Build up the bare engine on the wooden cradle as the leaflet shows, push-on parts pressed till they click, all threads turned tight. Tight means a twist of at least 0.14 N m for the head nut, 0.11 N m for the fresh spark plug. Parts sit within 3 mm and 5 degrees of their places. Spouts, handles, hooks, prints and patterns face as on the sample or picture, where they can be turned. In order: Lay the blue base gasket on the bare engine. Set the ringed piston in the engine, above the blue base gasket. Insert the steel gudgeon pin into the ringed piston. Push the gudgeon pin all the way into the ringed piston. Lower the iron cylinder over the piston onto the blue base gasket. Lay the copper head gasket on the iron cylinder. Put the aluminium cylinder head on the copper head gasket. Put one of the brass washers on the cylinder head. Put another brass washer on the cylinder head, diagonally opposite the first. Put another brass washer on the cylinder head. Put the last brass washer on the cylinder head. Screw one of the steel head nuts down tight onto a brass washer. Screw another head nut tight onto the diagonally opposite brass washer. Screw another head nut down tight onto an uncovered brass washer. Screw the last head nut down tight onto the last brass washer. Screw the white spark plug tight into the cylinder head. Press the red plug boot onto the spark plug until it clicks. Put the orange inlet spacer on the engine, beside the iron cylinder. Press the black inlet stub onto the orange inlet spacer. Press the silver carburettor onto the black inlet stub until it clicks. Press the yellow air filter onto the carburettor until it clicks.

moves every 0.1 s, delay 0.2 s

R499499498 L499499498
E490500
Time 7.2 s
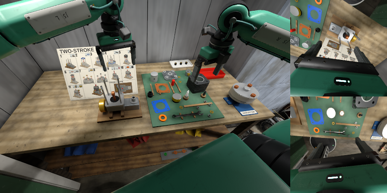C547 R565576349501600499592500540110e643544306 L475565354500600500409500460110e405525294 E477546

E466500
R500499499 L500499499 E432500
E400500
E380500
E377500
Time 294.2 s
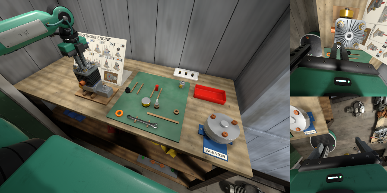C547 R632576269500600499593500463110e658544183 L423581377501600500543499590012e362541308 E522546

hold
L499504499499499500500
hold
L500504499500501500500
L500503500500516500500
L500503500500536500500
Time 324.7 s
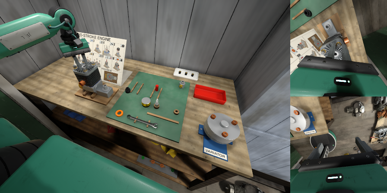C547 R632576269500600499593500463110e658544183 L423582377501600500428501430022e362543309 E522546

L500499499500465500500
hold
L500499499500498500500
hold
hold
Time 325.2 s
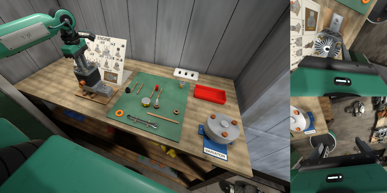C547 R632576269500600499593500463110e658544183 L423582377502600500483500401022e362543309 E522546

L499491498
L501482498500499500500
L510479496500493500500
L520482494500487500500e509483508
L530489492500483500500
L536496491500482500500
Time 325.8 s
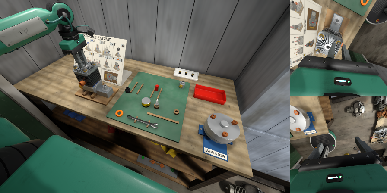C547 R632576269500600499593500463110e658544183 L426576376502600499490500401022e364539310 E522546

L538502490500481500500
L538505490500481500500
L538507490500480500500
L537508490500480500500e519485516
L537509490500481500500e519484515
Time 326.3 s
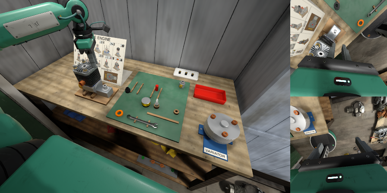C547 R632575269500600499593500463110e658544183 L444576372501600500523499403022e371532318 E522546

L537510490500481499500e522485516
L537511490500481499500
L536511491500481500500
L536511491500480500500
L536512491500480500511
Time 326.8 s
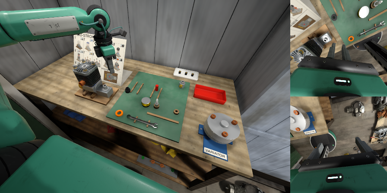C547 R632575269500600499593500463110e658544183 L464581368501600500555499416022e382524326 E522546

L536513491501481499500e529488516
L535514491501481499500e531489516
L535514491500481500500e532490516
L535515491500481500500e534492516
L534515491500480500500e534493515
